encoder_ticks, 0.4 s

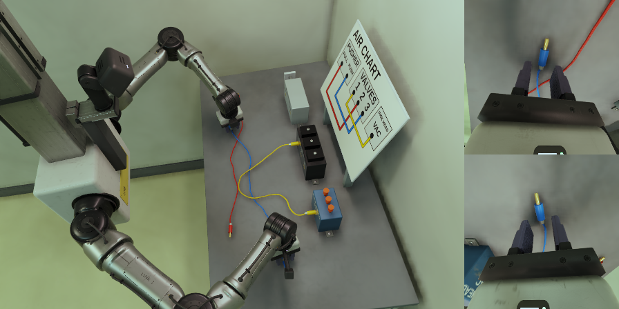R joints 84 52 -92 94 79 -88 125, 556 -339 34, 2 -14 -99, -99 -13 0, 36. L joints 101 45 -116 110 89 -78 166, 486 242 34, -3 14 -99, 98 21 0, 36. Torso joints 276. Base. Camera 463 -695 1141, 0 58 -81, 98 -17 -12
2999,2639,1005,3118,2948,1046,3471,36,3193,2556,732,3295,3060,1158,3932,36,276,0,0,2048

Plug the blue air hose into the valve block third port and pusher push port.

2979,2635,996,3111,2933,1071,3474,36,3169,2550,725,3286,3039,1176,3939,36,277,0,0,2048
